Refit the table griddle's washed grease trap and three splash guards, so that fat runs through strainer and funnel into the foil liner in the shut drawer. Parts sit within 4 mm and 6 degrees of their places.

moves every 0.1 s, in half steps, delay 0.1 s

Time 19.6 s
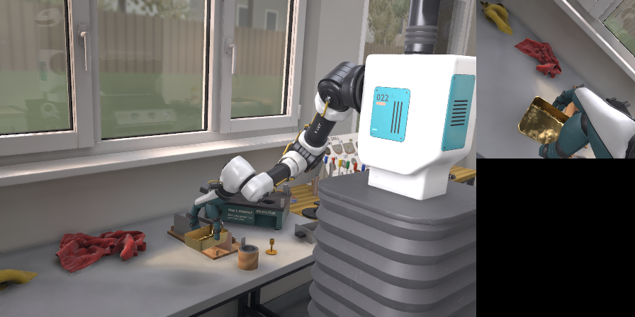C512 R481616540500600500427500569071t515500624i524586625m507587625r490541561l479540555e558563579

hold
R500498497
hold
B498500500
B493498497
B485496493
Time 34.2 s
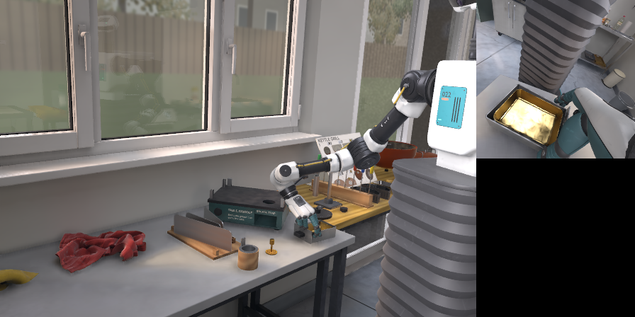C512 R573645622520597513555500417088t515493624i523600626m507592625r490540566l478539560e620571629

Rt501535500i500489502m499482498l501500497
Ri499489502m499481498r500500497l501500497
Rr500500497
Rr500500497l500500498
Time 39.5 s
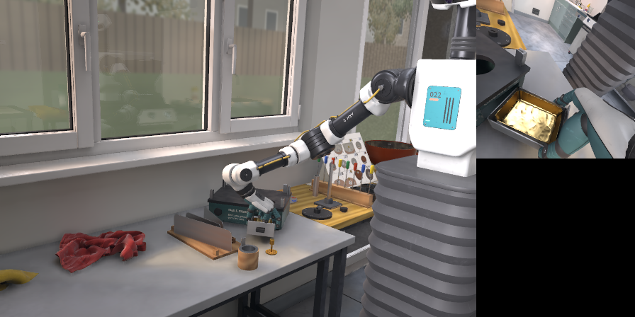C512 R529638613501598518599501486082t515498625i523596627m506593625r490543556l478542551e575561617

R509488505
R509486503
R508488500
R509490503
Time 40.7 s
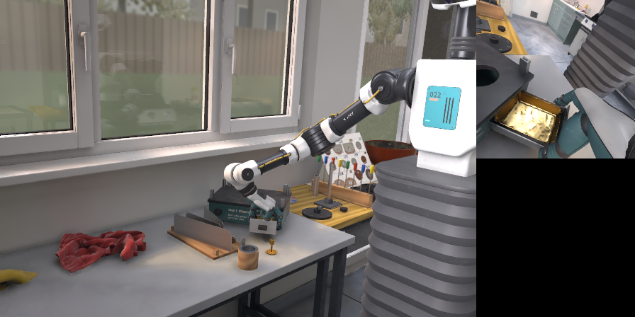C512 R531637617503598521599500483081t514497624i523595627m507592625r490543556l478542551e576559620

hold
hold
R500500506504506498500
R497504511508510497500
R496506516510510495500
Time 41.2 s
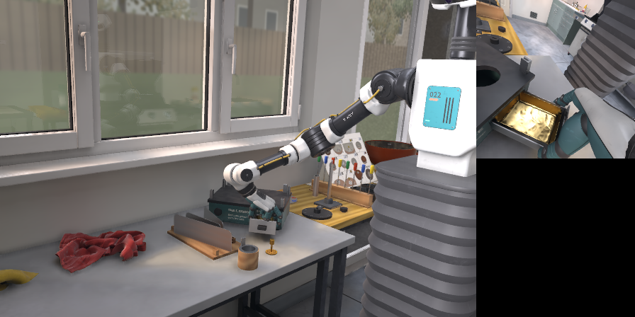C512 R531638618504598522598500482081t516497624i523595627m507592625r490543556l478542551e575560618

R499508518510510495500
R505506530511510497500
R508506538511508497500
R512504542510506498500t503535499i499492501
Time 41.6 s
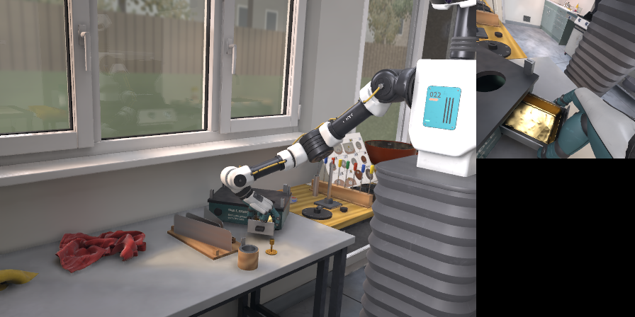C512 R530640623509596528597498476081t516497624i523595627m507592626r490543556l478542551e573563613

R512502539507504498500
R514498538
R512496534503500500500
R511496529503500500500
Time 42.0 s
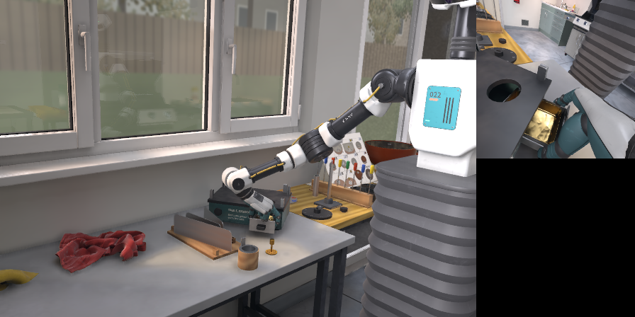C512 R532641631511594532596498473081t516497624i523595627m507592626r490543556l478542551e572563612

R511496524
R507494513
hold
Rt502535499
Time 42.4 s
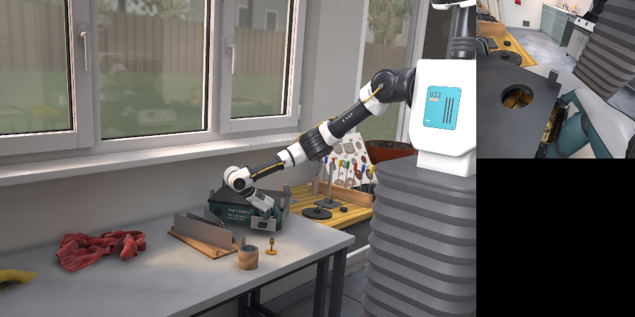C512 R533641637511594533596498474081t516497624i523595627m507592626r490543556l478542551e573562614

hold
hold
hold
hold
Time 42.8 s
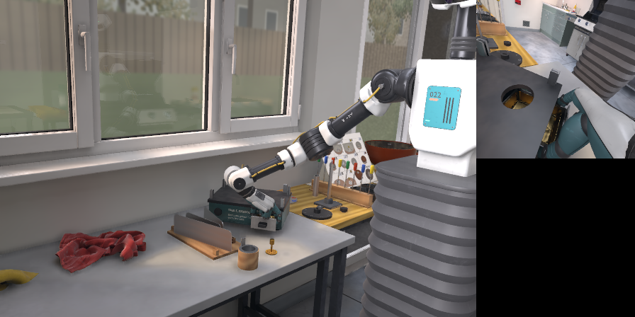C512 R533641637511594533596498474081t516497624i523595627m507592626r490543556l478542551e573562614

R506494497
hold
hold
R503494497500502500500
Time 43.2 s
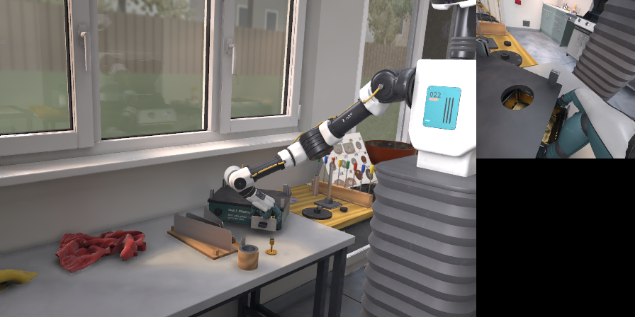C512 R534641637511594533596498474081t515497624i523595627m507592626r490543556l478542551e573562615

hold
R503496497t501518502i499496501m500491500
Rt501500500i500501500m500499500
Rt500498500i500502500m500502500
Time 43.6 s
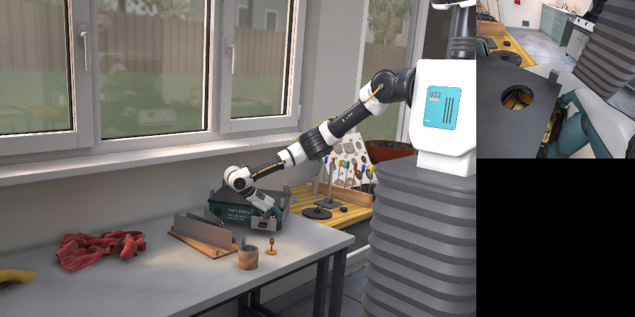C512 R534642637511594533596498473082t515496624i523595627m507592626r490543556l478542551e573562614

Rt500496500m500504500
Rt500492499i500504499m500514500r500499502l500499501
Rt501493498i501508497r500497503l501497503
Ri501509497m500509499r500498506l500499504
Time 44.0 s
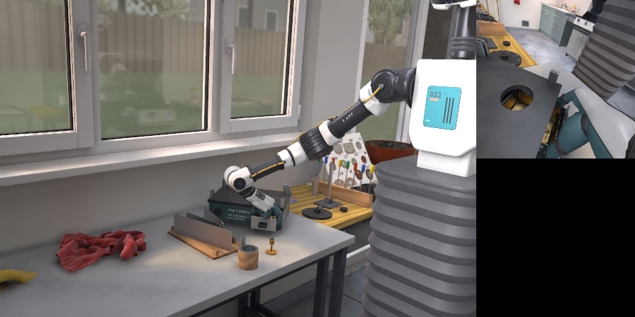C512 R534641637511594533596498473096t515488623i523598627m507604626r490542557l478541552e573562614

Rt500499500r500499504l500499503
Rr500500503l501499506
Rr500500502
Ri500505498r500500502
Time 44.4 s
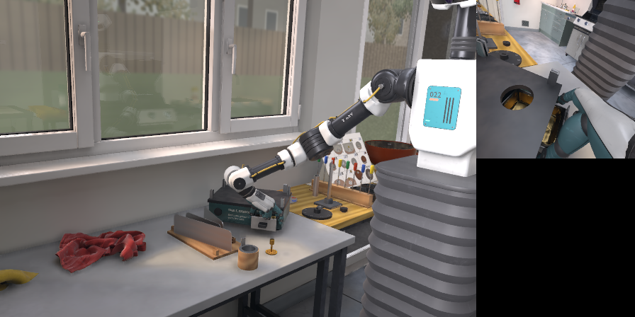C512 R534641637511594533596498473096t515487623i523601626m507607625r490541562l479539557e573562614

Rr500500502
Rr500500502
Rr500500502
R501482496r500500502
R500462492
R504448479499500501500
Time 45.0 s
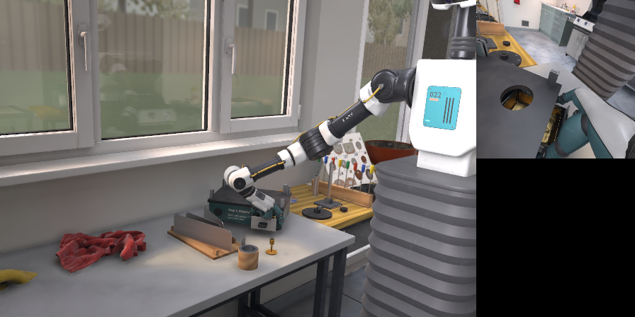C512 R534641637511594533596498473096t515487623i523601626m507607625r490540565l479539559e573561615

R516452457494500503500
R531468433490500505500
R544492413486500506500
R543520417486502506500
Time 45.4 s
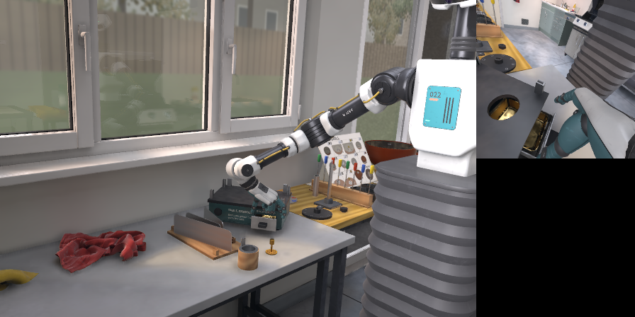C512 R537632627508595529596500474096t515487623i523601626m507607625r490540566l479539559e577549629

R531544441
R515552470494502500500
R507542493
R505524510
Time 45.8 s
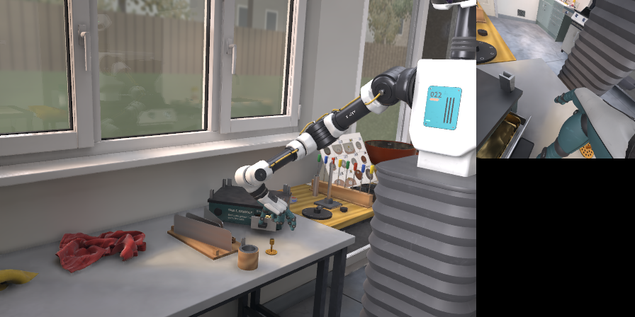C512 R542641616507597523596500473096t515487623i523601626m507607625r490540566l479539559e581558625

R506510517
R508500524
R509496531
R511496532
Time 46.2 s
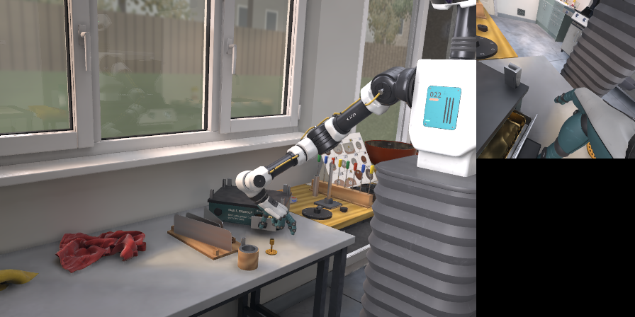C512 R543644620507597523596500473096t515487623i523601626m507607625r490540566l479539559e582558625

R509496528
R508496521
R506496517
R506494511
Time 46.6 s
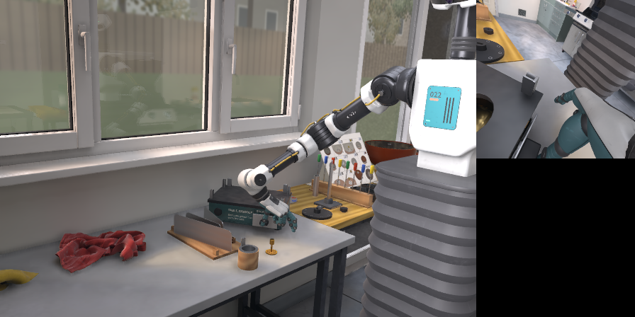C512 R545644626507597523596500473096t515487623i523601626m507607625r490540566l479539559e582554628

hold
R501496499
hold
hold
hold
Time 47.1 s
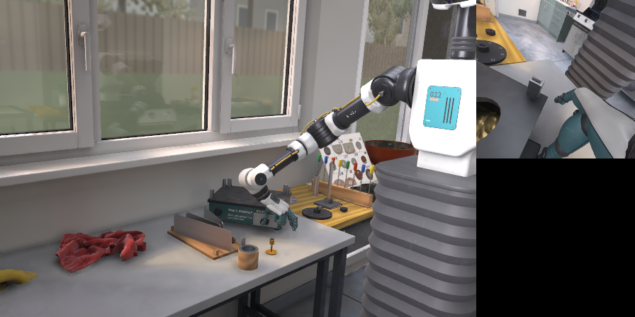C512 R546644628507597523596500473096t515487623i523601626m507607625r490540566l479539559e582553629

hold
R500498497
hold
hold
hold
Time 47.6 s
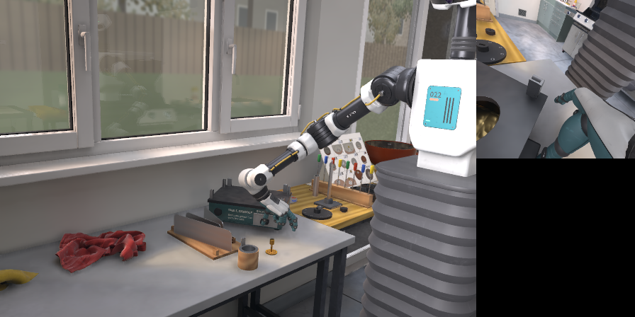C512 R546644628507597523596500473096t515487623i523601626m507607625r490540566l479539559e582554629

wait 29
R495488482501500501500t500507501i501500499m500496500
R488480464501504501500t500517501i501491499m500487500
R480470443503514500500t500516501i501492499
R477464431506526500500t500513500m500488500
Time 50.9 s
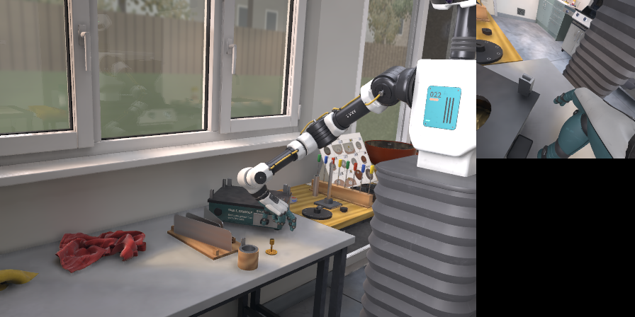C512 R544642623507597524596501471084t515498624i524595627m507599625r490540566l479539559e581553629

R471460426507534498500t500513500i500491499m500488500
R470460424506538497500t500515500i500487500m500488500
R468464429506540497500t500515500i500487500m500488500
R470466433506540497500t500511500i500487500m500488500
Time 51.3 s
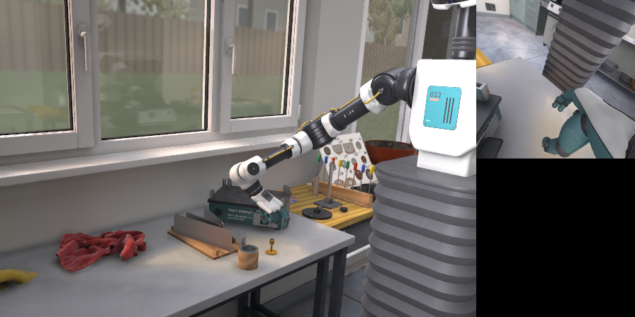C512 R537634607515595526584501445050t515517624i524581625m507582625r490540566l479539559e576554624

R470470439506540497500t500509500i500488500m500488500
R469472443503540497500t500508500i500488500m500488500
R469476448503540497500t500508500i500488500m500488500
R470478453503540497500t500501500i499499500m500499500
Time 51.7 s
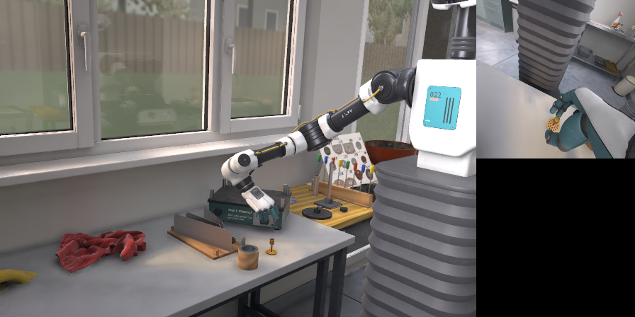C512 R531628595525594523565501424025t515527624i524566625m507568625r490540566l479539559e572555620

R471480456503538497500t501511497i499494499m499494498r500500498l500501499
R471480458503538497500t500501500i500499500m500499500r500500501l500500501
R469482460503540497500t501511497i499492498m500492498r500500499l500500499
R469484463501540496500t500499501i500499500m500498501r500500501l500500501
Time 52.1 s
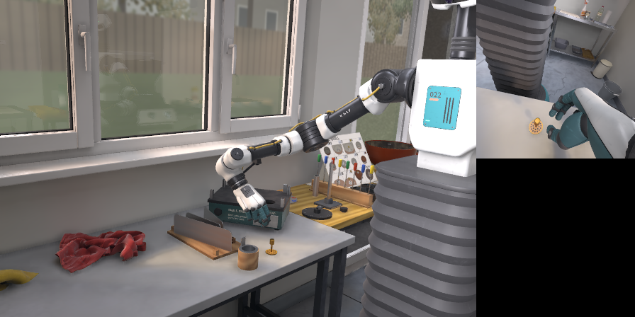C512 R525625586533593517541502409015t515533623i523562625m506564625r490540565l479539559e569555617

R469484465500540497500t500505499i500497499m500497499l500500499
R471486467500540497500t501514495i499493498m499494497r500500498l500501498
R471486470501538499500t500502500i500500501m500498500r499500500l501500500
R470488471500538497500t501508497i499497499m500495499r500500498l500500499
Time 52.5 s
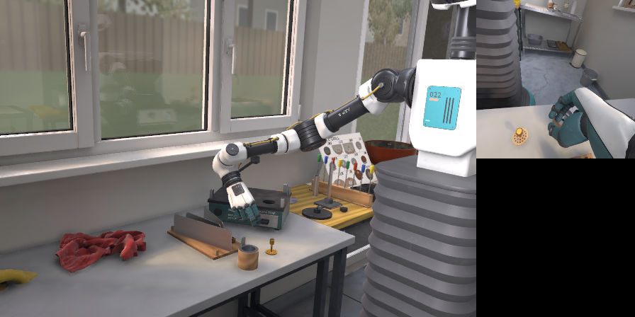C512 R519623579538592508517501401000t516542621i523557623m506558623r490540564l479539558e567555616

R471488472500540497500t499488504i501505502m501504503r500500502l500500502
R472488474500540497500i501504501
R471488475499540499500
R472490477499540499500
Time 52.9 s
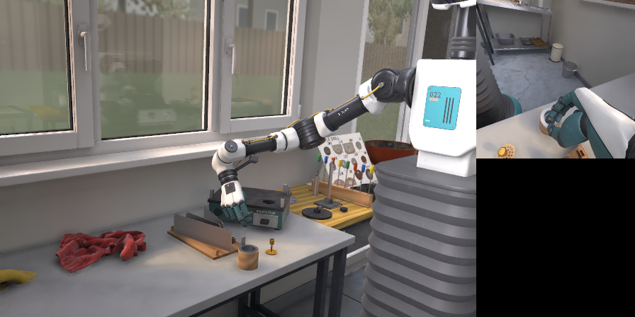C512 R512621574541591497489501401012t515534624i523561625m507561625r490540566l479539559e566553617

R472490477500540497500
R474490478500538497500
R474490478499540499500
R475492479499540499500
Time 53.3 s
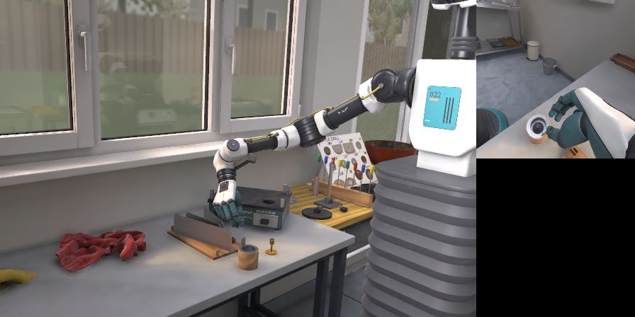C512 R505619568540590483458501409015t515532624i524562625m507561625r490540566l479539560e567551620

R475492482499540499500
R475492482497540497500
R478492482497540497500
R480492484499540499500
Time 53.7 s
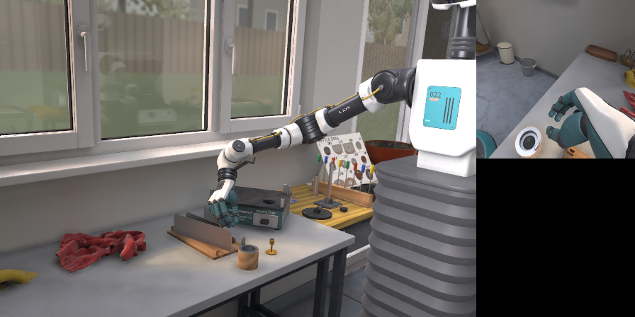C512 R501618565536589472437501423015t515532624i524562625m507561625r490540566l479539560e569550622

R481492485497540500500
R483492483496540499500
R485494486497540497500
R487496488497540497500
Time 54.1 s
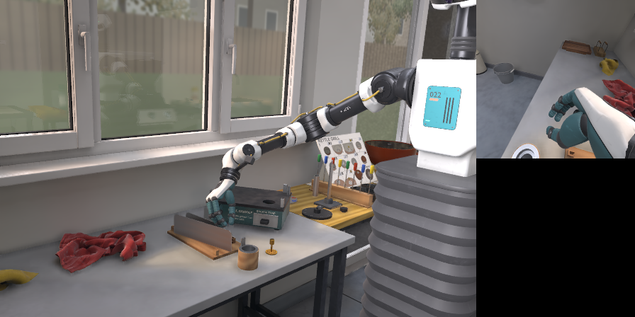C512 R496617561527588461418501443015t515532624i524562625m507561625r490540566l479539560e571548626

R488496489496540499500
R491496489496540499500
R495496490496540499500
R498498490494540500500
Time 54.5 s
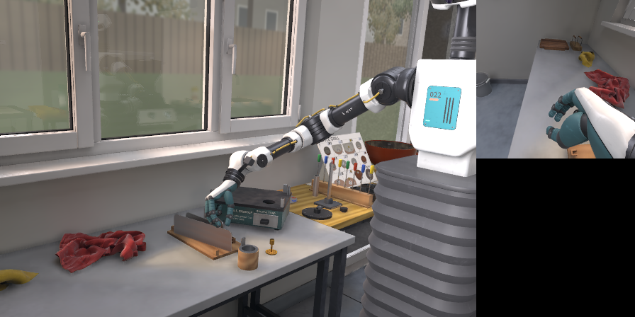C512 R493617559516586453405501468015t515532624i524562625m507561625r490540566l479539560e575550627

R498498493494540500500
R501498496494540500500
R506498497494540500500
R510502498494542500500
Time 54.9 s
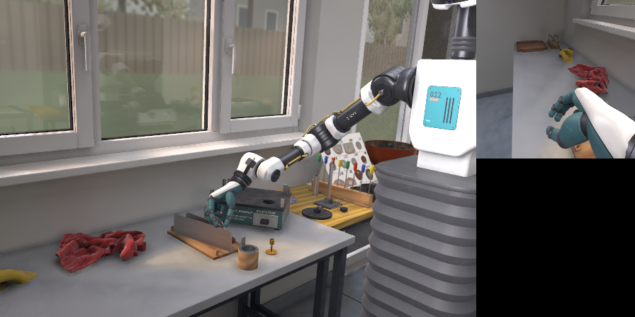C512 R492617558502584446400500496015t515532624i524562625m507561625r490540566l479539560e582557627

R514504502493542502500
R517504505493540502500
R520506508493540502500
R524508509494540503500
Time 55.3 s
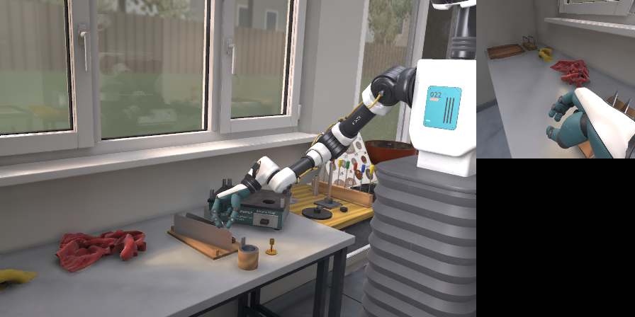C512 R495618559484581444404500529015t515532624i524562625m507561625r490540566l479539560e592565624

R530510512493538504500
R536514515493538504500
R539516517493540504500
R542516520493540504500
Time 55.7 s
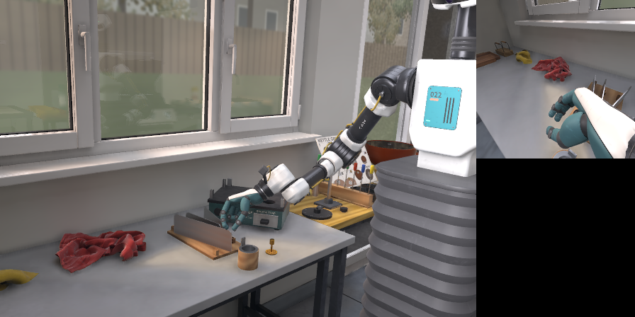C512 R500621562468579447414500551015t515532624i524562625m507561625r490540566l479539560e600569622

R544518523493538504500
R546520524494534506500
R539516520496528504500
R529510513497520503500
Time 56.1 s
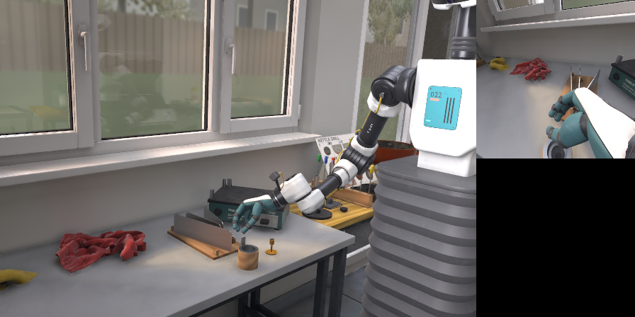C512 R509625568452575454430500572015t515532624i524562625m507561625r490540566l479539560e612574619

R514504505
hold
hold
hold
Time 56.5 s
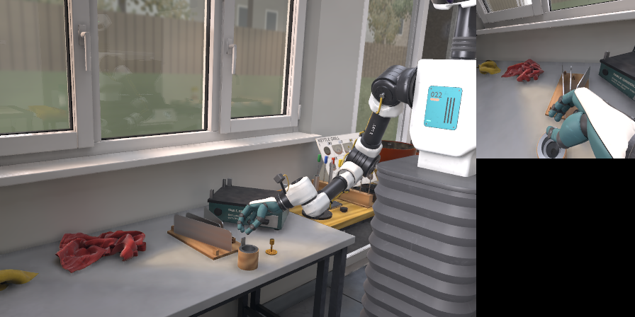C512 R512626570449574456435500576015t515532624i524562625m507561625r490540566l479539560e616576617

hold
hold
R500498497
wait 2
R497516497
R497534497501502499500
R500542497
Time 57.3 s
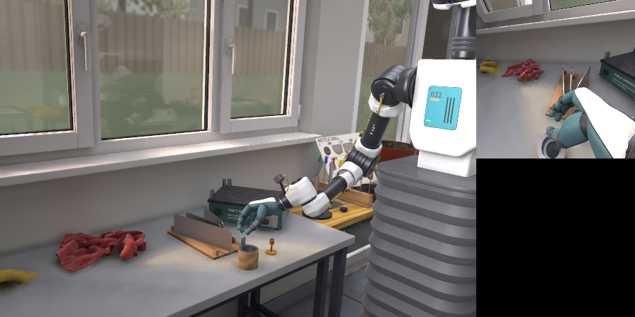C512 R511627570449574456435500576015t515532624i524562625m507561625r490540566l479539560e616576617

R500536497
R501522499
hold
hold
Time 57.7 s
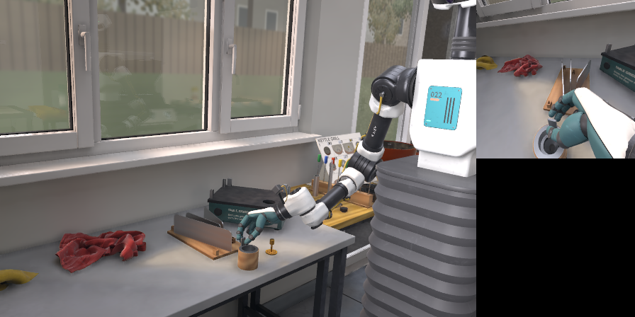C512 R511635570449574457435500576015t515532624i524562625m507561625r490540566l479539560e617579612

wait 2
Rt500505500i500495500m500495500
hold
Rt500505500i500495500m500495500
Rt500505500i500495500m500494500
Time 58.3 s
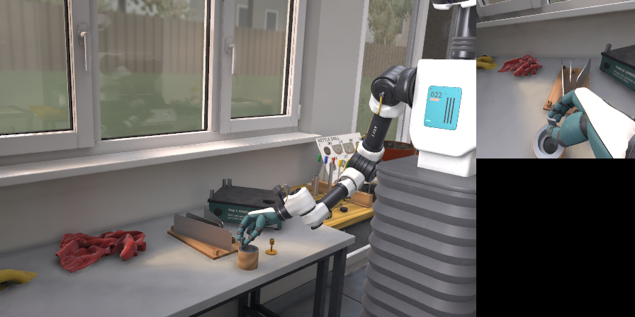C512 R511635570449574457435500576009t515535624i524559625m507558626r490540566l479539560e617579612

Rt500504500i500495500m500495500
Rt500504500i500495500m500495500
Rt500503499i499499500m499498499
Rt501509496i499497498m499496497r500500498l500500498
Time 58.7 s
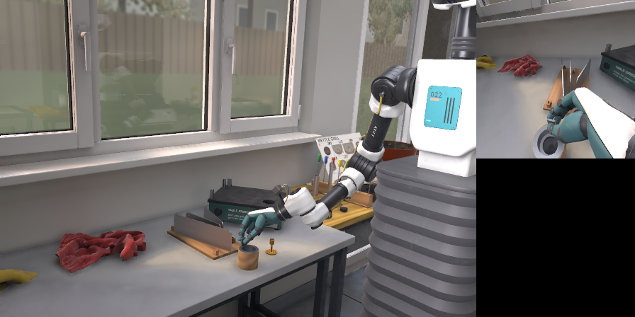C512 R511635570449574457435500576001t515538625i524554626m507554626r490540566l479539560e617579612

Rt501514494i498495497m499493495r500500497
Rt502515494i499494497l501500497
Rr500500497
Rr500500497l501501498
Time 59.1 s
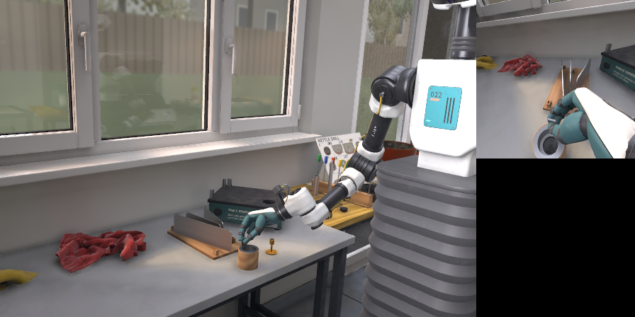C512 R511635570449574457435500576000t515539624i523554625m507553625r490540563l479539557e617579612

Rm499493497l501500498
Rr500500497l500500498
hold
R500494497r500500497l500500498
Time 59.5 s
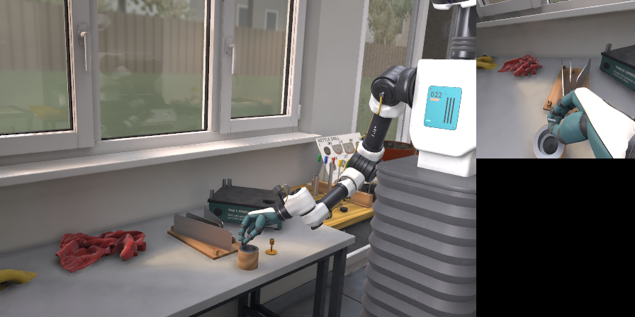C512 R511635570449574457435500576000t515539624i524553625m506554625r490540561l479540555e617579612

R500480497
R500464497r500501498l500501498
R500448497
R496436499
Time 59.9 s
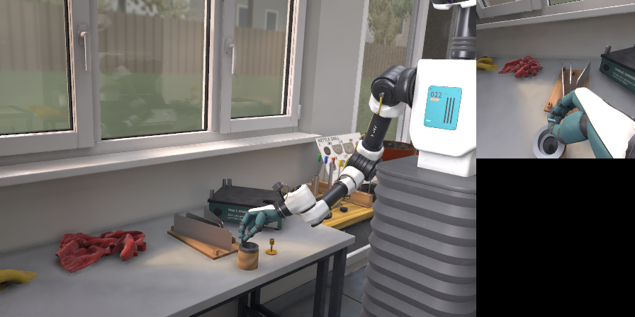C512 R511631569449574457435500576000t515539624i524553625m506554625r490540558l479540553e617578614

R482424502499504499500t501513496r499501499l500501499
R463420507496508496500
R437428512493512493500
R414440515490516493500r500501499
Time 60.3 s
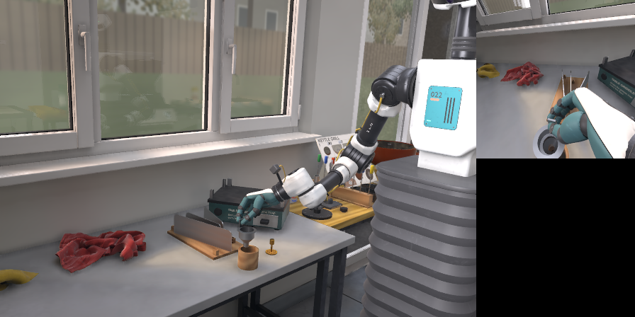C512 R508617571449574457437502578000t515539624i524553625m506553625r490542557l478541552e610572621

R406450518490518493500
R411456518490518493500
R432466513491514495500
R454474508494510497500
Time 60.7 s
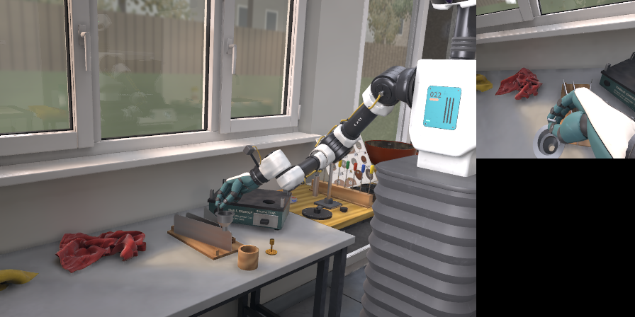C512 R490607575448574457447511584000t515539624i524553625m506554625r490542556l478542551e591565624

R479486505
R494494500500502500500
R501498499
hold
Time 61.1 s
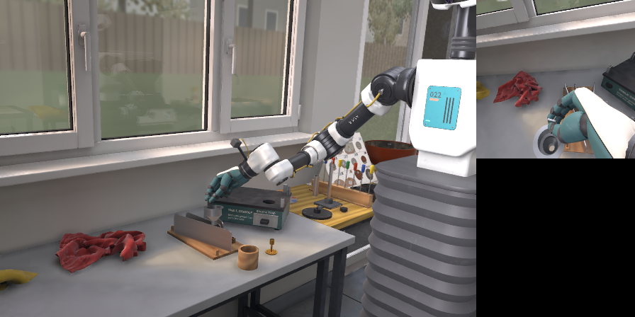C512 R483604576447574458451514586000t515539624i524553625m506554625r490542556l478542551e586563623

hold
hold
B500500497
B502502489
B504503478
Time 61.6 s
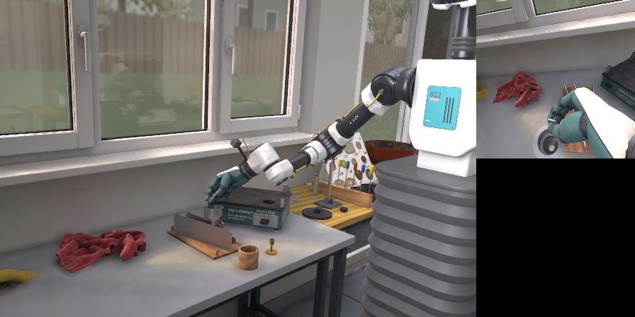C512 R484604578446574459452514587000t515539624i524553625m506554625r490542556l478542551e587563623

B507505465
B509506454
B511507444
B513508435
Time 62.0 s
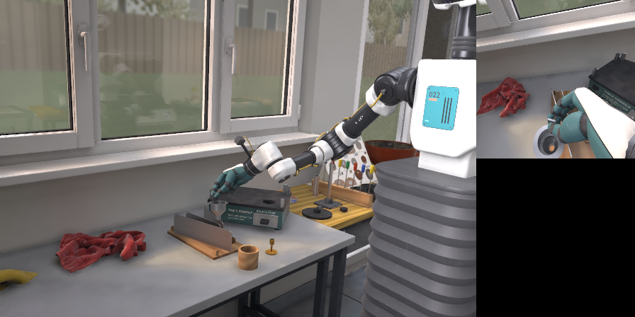C512 R488604591442573464461514591000t515539624i524553625m506554625r490542556l478542551e593563625

B514509428
B515509423
R500496497 B516509420
B516510419
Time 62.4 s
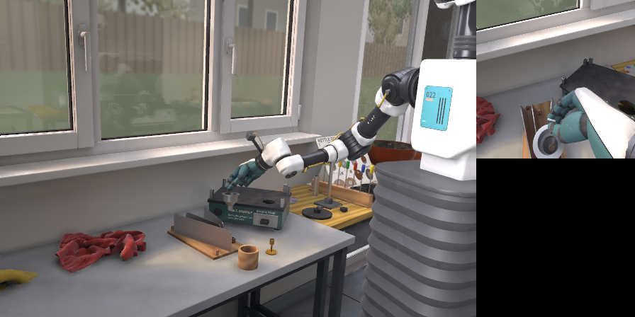C512 R500604617436573477481514597000t515539624i524553625m506554625r490542556l478542551e610563628

B516510419
B515510422
B515509427
B513508433
